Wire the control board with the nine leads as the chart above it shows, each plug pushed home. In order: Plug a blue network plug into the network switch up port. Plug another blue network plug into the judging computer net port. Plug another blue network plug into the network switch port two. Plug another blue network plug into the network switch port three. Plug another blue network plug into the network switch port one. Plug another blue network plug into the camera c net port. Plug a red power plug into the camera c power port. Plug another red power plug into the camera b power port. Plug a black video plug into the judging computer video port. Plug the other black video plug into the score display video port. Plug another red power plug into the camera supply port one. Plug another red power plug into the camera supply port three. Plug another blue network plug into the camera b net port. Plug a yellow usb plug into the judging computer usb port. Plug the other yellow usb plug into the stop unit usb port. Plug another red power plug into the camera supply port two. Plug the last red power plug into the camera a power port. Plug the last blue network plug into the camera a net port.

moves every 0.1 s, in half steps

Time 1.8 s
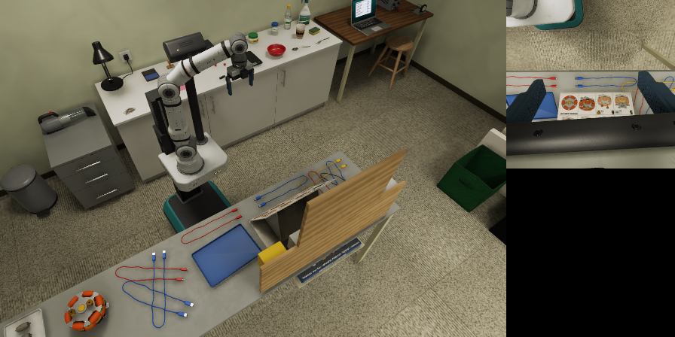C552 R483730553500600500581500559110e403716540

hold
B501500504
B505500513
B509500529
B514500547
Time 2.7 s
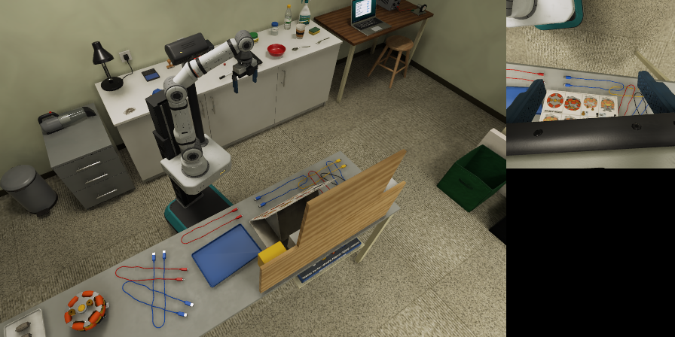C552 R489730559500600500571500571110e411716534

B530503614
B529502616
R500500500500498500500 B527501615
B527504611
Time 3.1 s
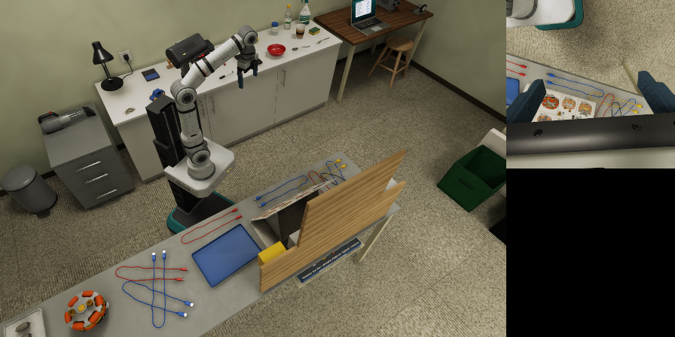C552 R490730570501600500553500585110e422716529

B526505600
B518500580
B513501571
B508503552
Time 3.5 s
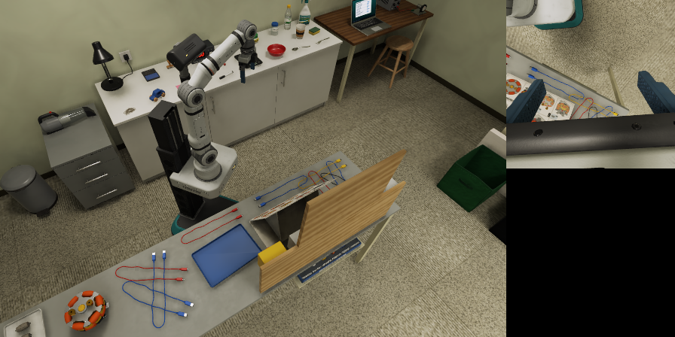C552 R491729581501600500536499593110e432716528

R512506505 B502502533
R493496495500502500500
hold
R505502502
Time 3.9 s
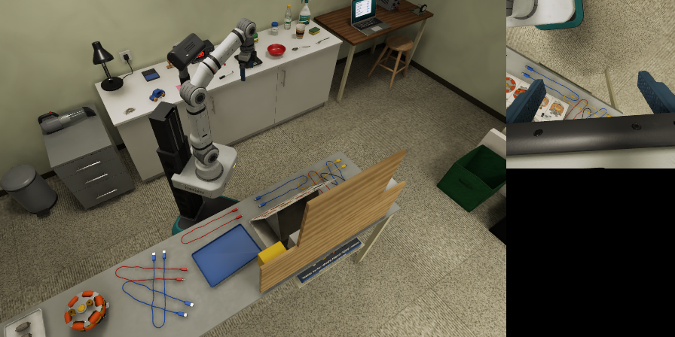C552 R491730585500600500532500595110e433716528

hold
hold
hold
hold
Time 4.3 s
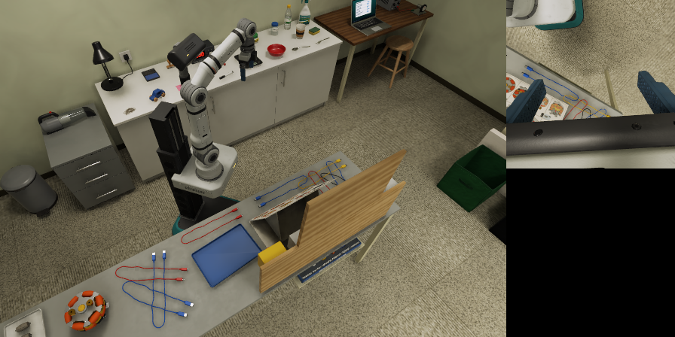C552 R491730585500600500532500595110e433716528

hold
hold
B500500500 E499500
E486502
E459506
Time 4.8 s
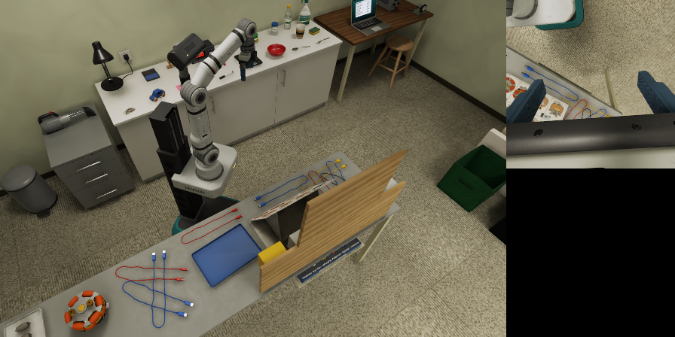C552 R491730585500600500532500595110e433716528

E424511
E392516
E375518
E377518
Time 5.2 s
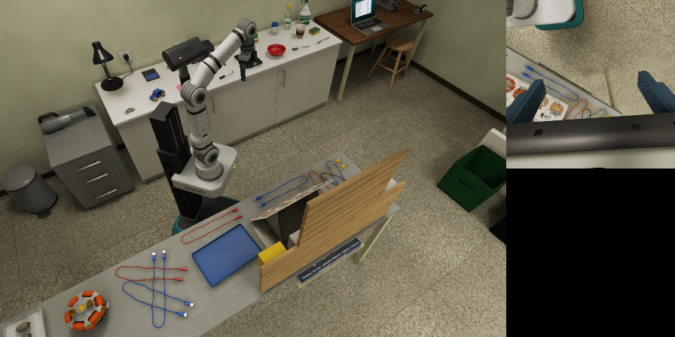C552 R491730585500600500532500595110e433716528

E398515
E433510
hold
hold
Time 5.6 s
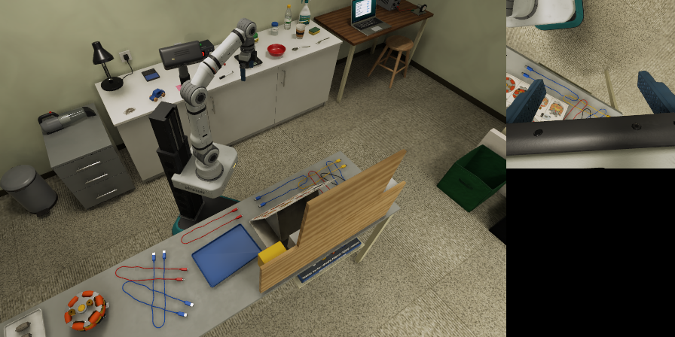C552 R491730585500600500532500595110e433716528

hold
hold
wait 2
R528508494500516504470
R560520486501532509500
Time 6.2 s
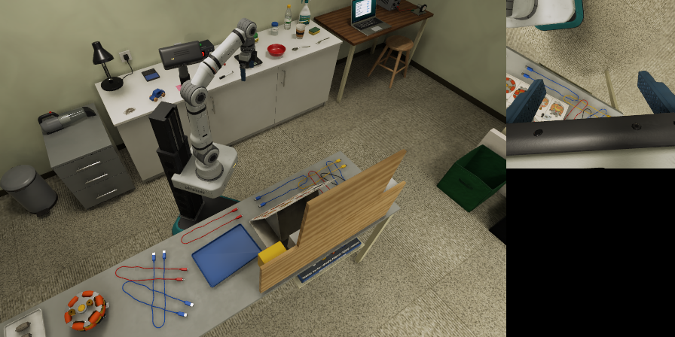C552 R492730584499600500535500594110e433716529

R594532476502546512500
R608536464501554513500
R611538451503558514500
R611542442503558514500
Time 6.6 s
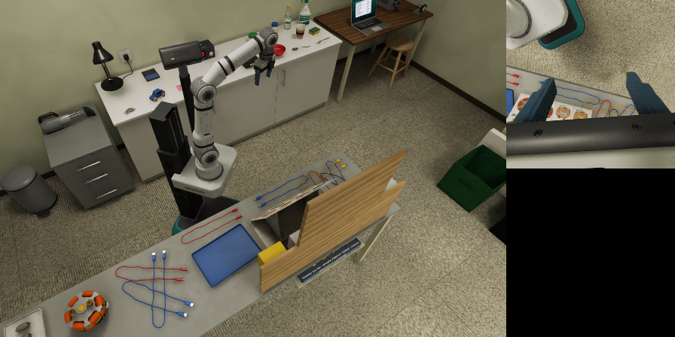C552 R513737578490599503566504575080e444717535

R604544432504558512500
R598542426502556512500
R590542418504554512500
R587544410504552512500
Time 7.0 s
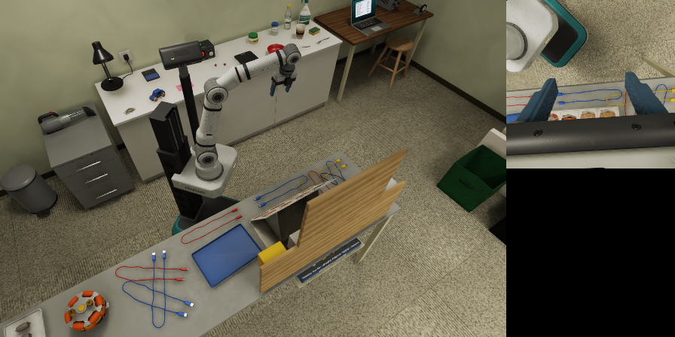C552 R533746563483598511589510544080e458719535

R578544405504552512500
R572542400504550512500
R564544397504550510500
R558544392504548510500
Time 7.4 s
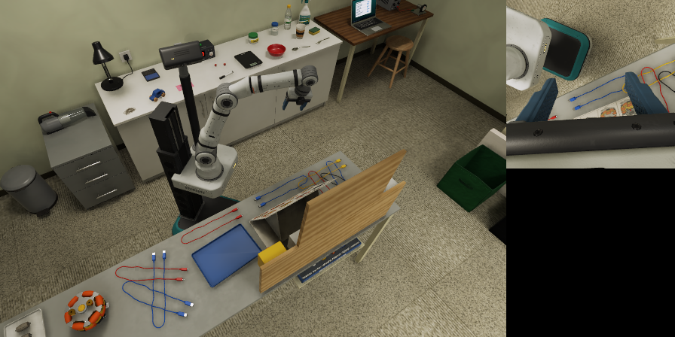C552 R548755543480596522598518510080e470723529

R550544389504548510500
R545544386506546511500
R535544385506546511500
R527544381506546511500
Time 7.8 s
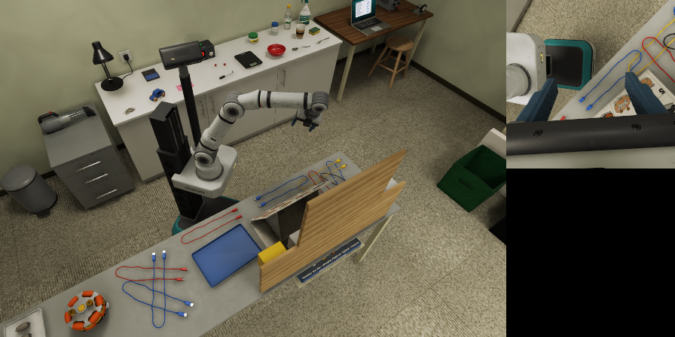C552 R557764520481593532594526479080e479728519

R521544381506544511500
R516544379507544509500
R507546379507544509500
R500544379507544509500
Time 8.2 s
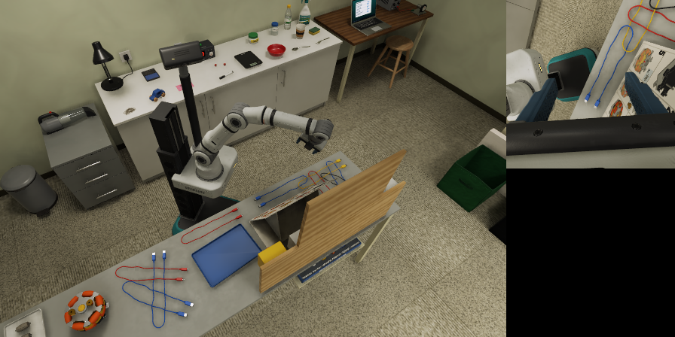C552 R561773495486589543581535453080e484733507

R494544378507542509500
R490546379507542509500
R484548381507540509500
R484548383508538508500
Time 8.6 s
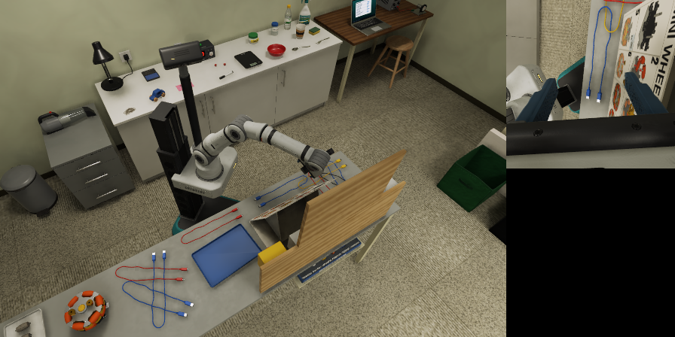C552 R559783471494586551561543433080e486739493

R490552388508532506500
R495554396507526505500
R507550421503516503500
R514542445
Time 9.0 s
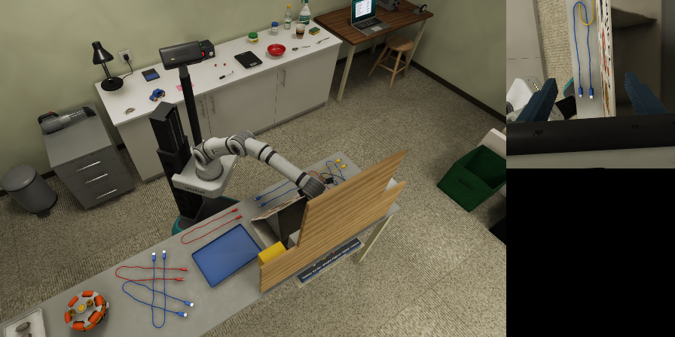C552 R558793450501583555546549426080e488749479

R513524473
R506510490500500500500
hold
hold
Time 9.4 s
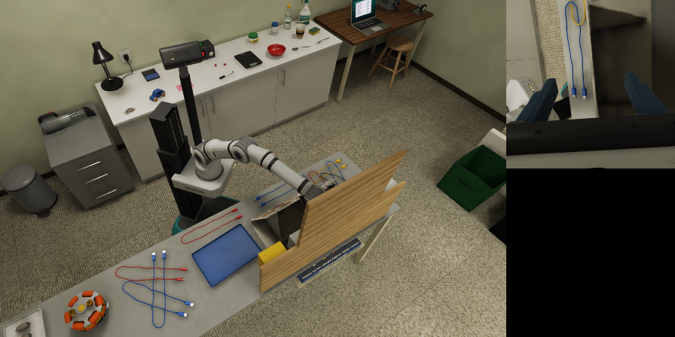C552 R560796446501583555545549425080e491753476

R496520509
R491540516500500500470
R486550522
R485552522500498500460
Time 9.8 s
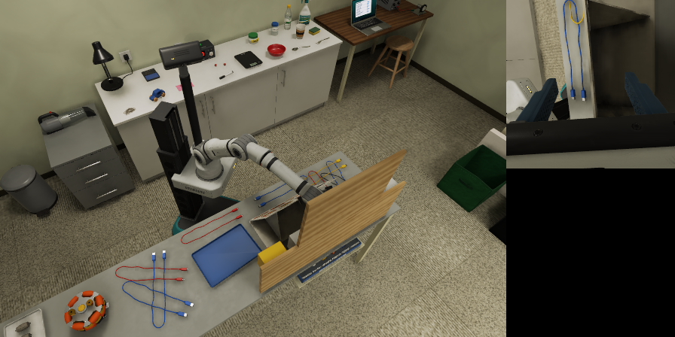C552 R558803449501583555545549425075e489750478

R485544522500498500460
R489534517499498502460
R494518510500500500463
R497508503500500500500
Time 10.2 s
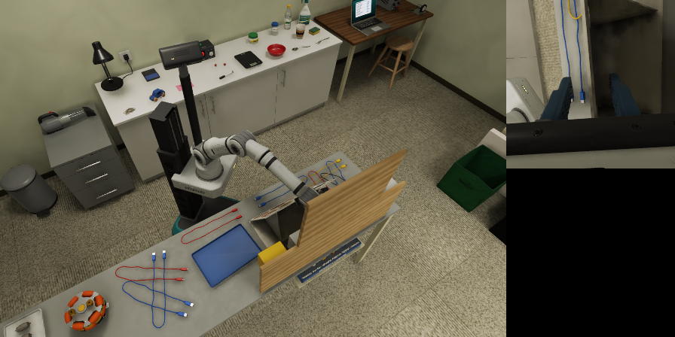C552 R556810452500583555546549426039e487747481

R498500499
R500498500500500500470
hold
R500500500
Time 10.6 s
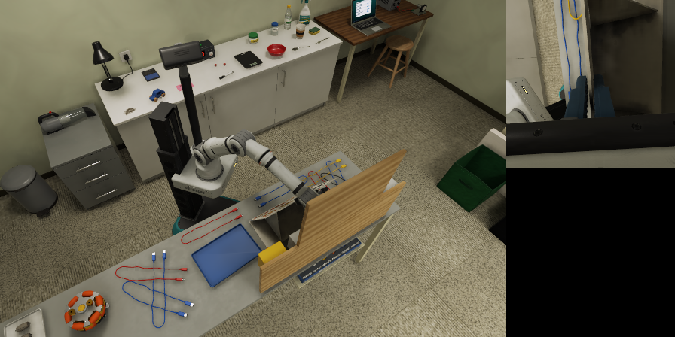C552 R556810452501583555546549426007e487747481

hold
hold
hold
R497498501
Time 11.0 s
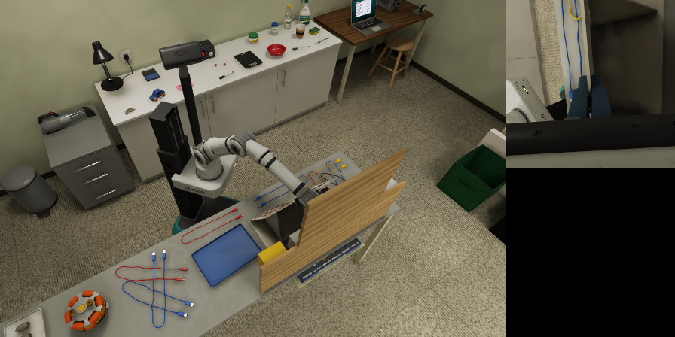C552 R556810452500583556546550426003e487747481

R497494501
R496488500
R493482501
R493478501500502500500
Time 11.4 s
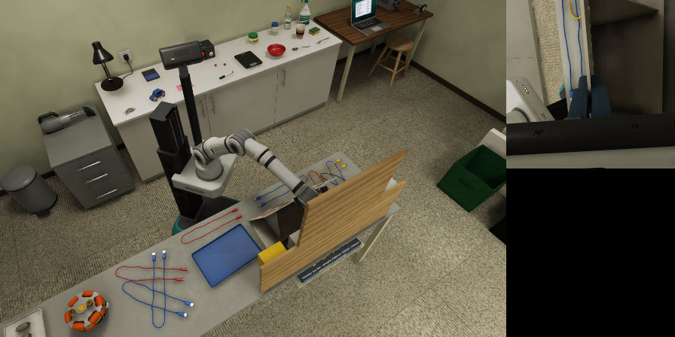C552 R555808452501583555546549426003e486746481

R493480501
R493484501
R496490500
R496486500
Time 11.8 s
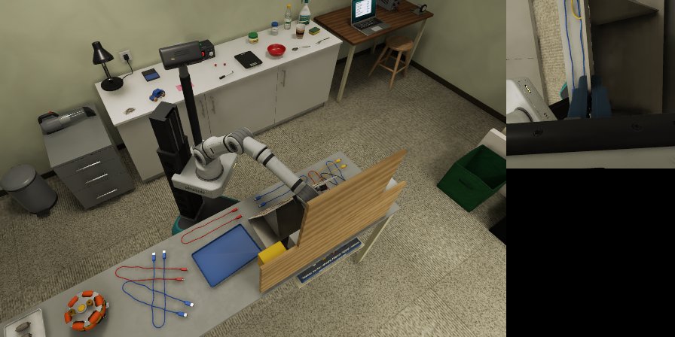C552 R554806452501584555546548425003e485744482

R493480501
R493482501
R494490500
R489492495
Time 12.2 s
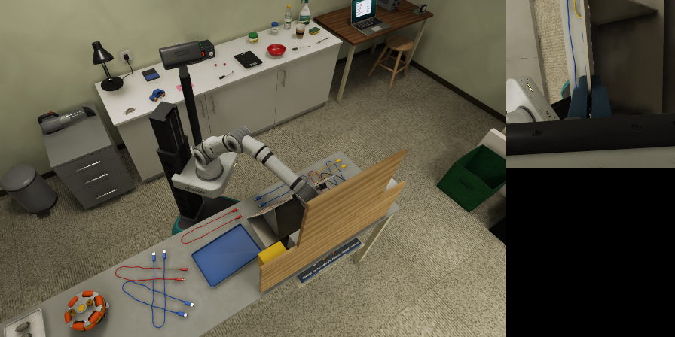C552 R553803452501584555546548425003e484743483

R479486493
R464484487502498501500
R457488482
R464494483501498503500
